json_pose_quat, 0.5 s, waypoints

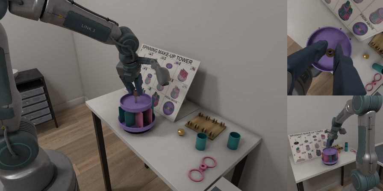R 499 7 972, 29 17 -94, 53 -85 0, 20. Base. Camera 98 -618 1370, 49 72 -49, 82 -57 -2
{"arm": {"position": [0.499, 0.007, 0.972], "rotation": [0.045, -0.948, -0.269, -0.166], "gripper": 0.020}, "base": [0.000, 0.000, 0.000]}

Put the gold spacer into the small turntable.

{"arm": {"position": [0.498, 0.007, 0.957], "gripper": 0.000}}
